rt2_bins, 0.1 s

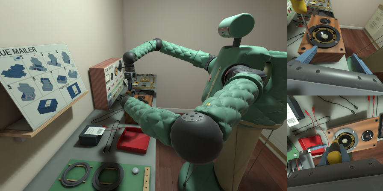R 725 24 1101, 0 0 -100, -2 -100 0, 29. L 639 103 984, -18 -83 -53, -98 21 0, 110. Base. Camera 495 952 1443, 13 -91 -40, -99 -14 1

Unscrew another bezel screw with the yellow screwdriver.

0 128 128 128 128 128 170 211 128 128 128 128 128 128 0 128 128 128
